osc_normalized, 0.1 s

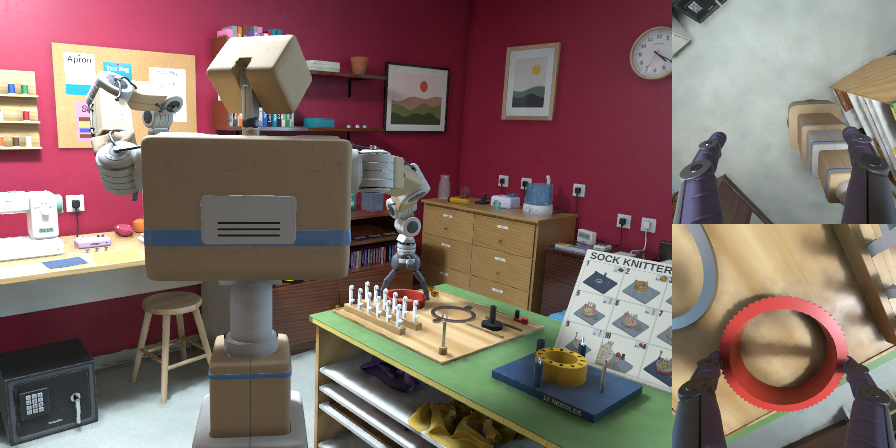R 457 -483 815, 0 0 -100, 12 99 0, 126, tips 0 -74 146, 0 71 147. L 454 280 1135, 0 0 -100, 0 -100 0, 126, tips 0 75 146, 0 -74 147. Base. Camera -1238 -37 1380, 97 -12 -19, -12 -99 2

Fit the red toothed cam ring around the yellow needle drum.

[-0.014, 0.005, 0.044, 0.000, 0.000, 0.000, -0.80, 0.000, 0.000, 0.000, 0.000, 0.000, 0.000, 0.000, 0.000, 0.000, 0.000, 0.000, 0.000, -1.00, 0.000, 0.000, 0.000, 0.000, 0.000, 0.000, 0.000, 0.000, 0.000]
